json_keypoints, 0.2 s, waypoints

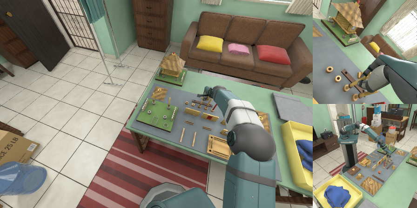R 455 645 127, 3 5 -100, 54 84 5, 0, tips 15 35 124, 17 54 126, 7 44 67. Base. Head 72 54. Camera -37 242 803, 18 55 -81, 95 -32 0
{"arm": {"points": [451.5, 639.2, 246.8, 449.6, 636.4, 126.5, 460.4, 653.2, 127.6], "thumb": [15.1, 34.5, 123.8], "index": [16.6, 54.3, 125.9], "middle": [6.7, 43.5, 66.6]}, "base": [0.0, 0.0, 0.000], "head": [1.248, 0.949]}

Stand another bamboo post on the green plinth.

{"arm": {"points": [450.7, 639.7, 259.7, 448.6, 637.0, 139.3, 459.4, 653.8, 140.4], "thumb": [16.0, 44.5, 120.6], "index": [18.2, 43.7, 122.1], "middle": [6.7, 43.5, 63.6]}, "base": [-0.3, 0.0, 0.000]}
